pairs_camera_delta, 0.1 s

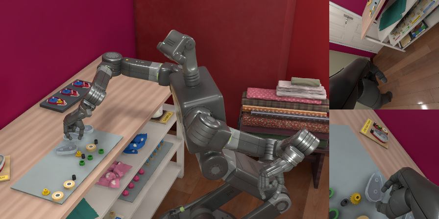R -384 119 1872, 2 86 51, -100 3 -1, 12, tips 15 27 124, 15 65 125, 6 44 74, -10 40 66, -22 39 60. L 358 295 1496, -3 99 11, 100 4 -9, 12, tips 15 -27 124, 16 -65 126, 7 -44 74, -10 -40 66, -21 -39 59. Base. Camera 1941, -1 -86 -51

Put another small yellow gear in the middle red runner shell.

R: position x=+14 y=+26 z=-24 rotation rx=-0.1 ry=+0.0 rz=-0.1 grip=+1 thumb thumb_x=+0 thumb_y=+0 thumb_z=+0 index index_x=+0 index_y=+1 index_z=+0 middle middle_x=+0 middle_y=+0 middle_z=+0 ring ring_x=+0 ring_y=-1 ring_z=+0 little little_x=+0 little_y=+0 little_z=+0 | L: position x=+0 y=+0 z=+0 thumb thumb_x=+0 thumb_y=+0 thumb_z=+0 index index_x=+0 index_y=+0 index_z=+0 middle middle_x=+0 middle_y=+0 middle_z=-1 ring ring_x=+0 ring_y=+0 ring_z=+0 little little_x=+1 little_y=+0 little_z=-1 | base forward=+0 left=+0 turn_left=+0.0
